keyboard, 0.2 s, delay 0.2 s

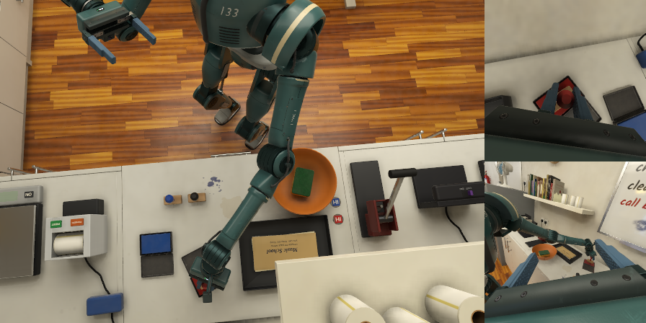R -263 647 406, 72 7 -69, -60 -42 -68, 110. L -117 1002 -203, -23 80 -55, -93 -1 37, 26. Camera 1080, 0 98 20, 100 0 0

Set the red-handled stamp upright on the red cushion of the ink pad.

L> f5 x9
